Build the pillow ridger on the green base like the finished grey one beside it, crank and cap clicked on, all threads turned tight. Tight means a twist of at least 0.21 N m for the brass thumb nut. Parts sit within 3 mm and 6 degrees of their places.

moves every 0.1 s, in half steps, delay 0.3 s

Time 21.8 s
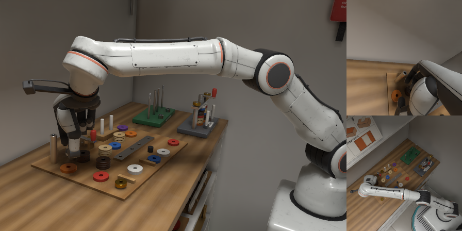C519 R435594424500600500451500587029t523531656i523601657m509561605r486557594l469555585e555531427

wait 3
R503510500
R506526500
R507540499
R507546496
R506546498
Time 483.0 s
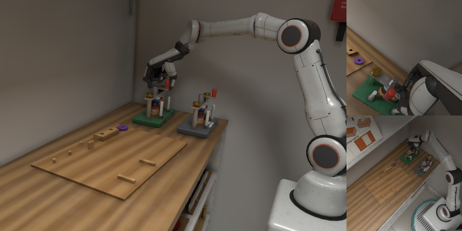C519 R486581556500600500404501527002t524547654i526581657m509562600r486557589l470556580e591510478

hold
Rm500500496r500501496l500501497
hold
Rt501505498i501495498m500500499r500500499l500500499
R501496499t500500499i500499500m500500502r500499502l500499502
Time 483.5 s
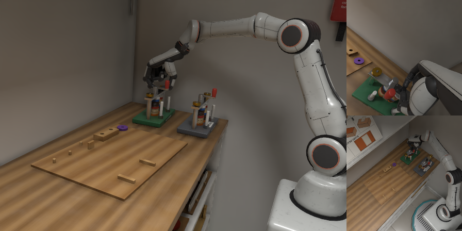C519 R486580556500600500404500527002t524547655i526581657m509562594r486557584l470558575e591510478

Rt500499500i500501500
Rt500498500i500502500
Rt500498500i500502499
R501500499t500498499i500502499
R501492499t500496499i499506499m500500505r500499503l501500502
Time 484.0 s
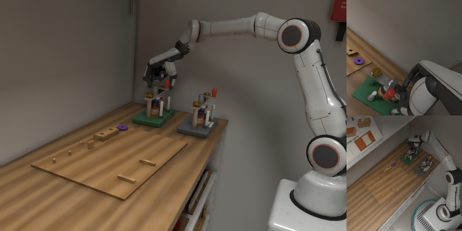C519 R486580556500600500404500527005t524546655i526582658m509562593r486557583l469557575e591510478

R503478497t501499500m500500508r500500505
R509456495t501498501i499505500m500500509r500499505l500499502
R520436490t500494501i499508500m500500506l500499502
R532424482t498488502i498512500m499500504r500500503l500499502
R544420477t496485511i497515510r500500503l500500502
R553424472t497486517i497516520l500500502
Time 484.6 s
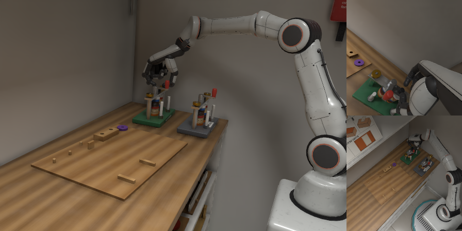C519 R487575556500600500404500527012t524542655i525589657m509561601r486556588l469557578e592509477

R560430468t499486517i499511517r499501502l501500502
R563442466t502488510i500513509r499501502l501500502
R567454464t501493504l500500502
R561470467t502497501l500500502
R546484473t502497500i500501500l500500502
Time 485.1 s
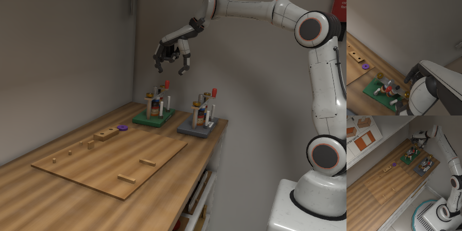C519 R499555549499600500404499528044t521521672i521612675m508561605r486556592l469556581e601504469

R531496483t499498500
R519504491l501499501
R509506495l501499501
hold
hold
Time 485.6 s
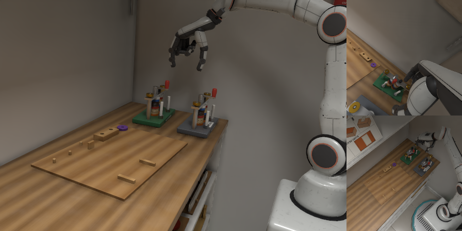C519 R513548542499600501404499528057t524513676i522620678m508561605r486557593l469556584e611500459

hold
hold
hold
hold
hold
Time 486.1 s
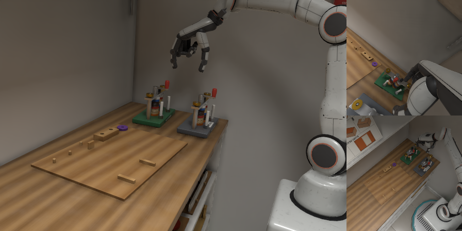C519 R514548542500600500404500527057t522513676i522620678m508561605r486557594l470555585e612500458

hold
hold
hold
hold
hold
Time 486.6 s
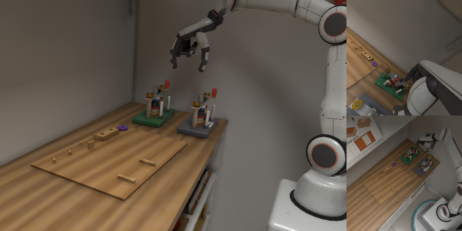C519 R514548542500600500404500527057t522513676i522620678m508561605r486557594l470555585e612500458

hold
hold
hold
hold
hold
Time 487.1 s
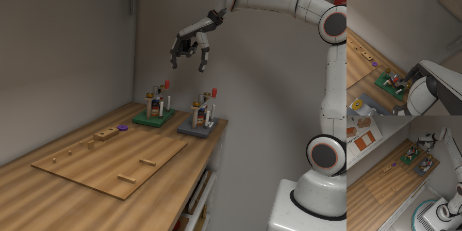C519 R514548542500600500404500527057t522513676i522620678m508561605r486557594l470555585e612500458

done
